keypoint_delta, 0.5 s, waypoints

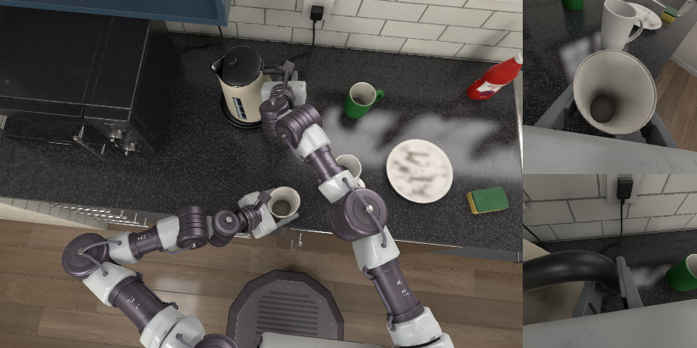R 83 885 530, 20 53 82, 97 -22 -9, 23. L 77 984 182, 74 55 38, 45 0 -89, 74. Camera 1045, 0 97 26, 100 0 0

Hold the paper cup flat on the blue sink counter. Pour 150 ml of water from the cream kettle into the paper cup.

R488466499531489501485491509 L500501500498499503503499495
